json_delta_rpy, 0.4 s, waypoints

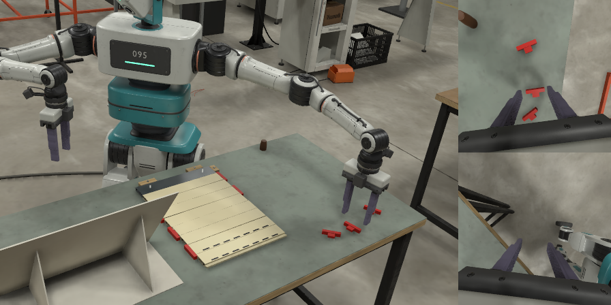R 358 -193 99, 0 0 -100, -100 2 0, 64. L 349 754 50, 0 0 -100, 53 85 0, 65. Base. Camera 1725 545 1006, -85 -12 -50, -19 98 8

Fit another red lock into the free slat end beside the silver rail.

{"right": {"position": {"x": -0.3, "y": -0.1, "z": -0.7}}, "left": {"position": {"x": 0.7, "y": 1.6, "z": -38.1}, "rotation": {"roll": 0.0, "pitch": 0.0, "yaw": -0.4}, "grip": 0.64}}
